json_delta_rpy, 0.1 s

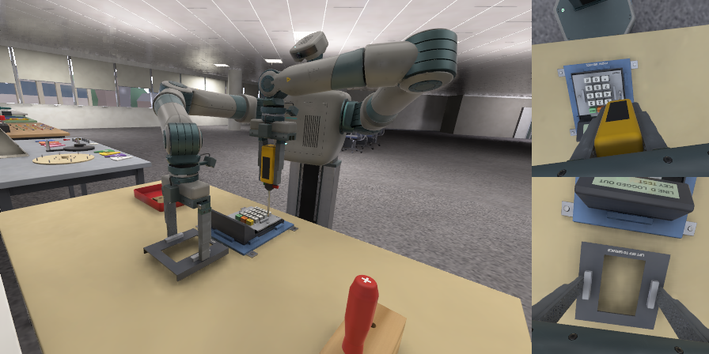R 709 -65 41, 0 0 -100, 19 98 0, 125. L 481 40 177, 0 0 -100, 16 99 0, 42. Base. Camera 1103 351 376, -85 -44 -27, -47 88 5

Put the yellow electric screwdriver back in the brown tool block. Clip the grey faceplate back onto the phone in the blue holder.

{"right": {"position": {"x": -11.8, "y": 1.1, "z": 19.0}, "grip": 0.90}, "left": {"position": {"x": 13.4, "y": 16.0, "z": 5.9}, "grip": 0.25}}
